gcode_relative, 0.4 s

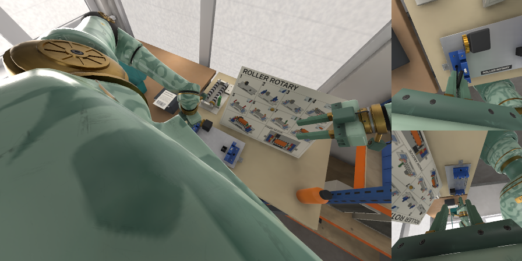R 447 -2 288, -33 57 -75, -87 -50 0, 41. L 263 326 88, -1 0 -100, -14 -99 0, 4. Base. Head 50 62. Camera 66 50 663, 30 36 -88, 77 -64 0

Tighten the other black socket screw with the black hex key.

T2 G91 G1 X-0.3 Y-0.3 Z0.4 A0.2 B-0.2 C49.2 S0.0
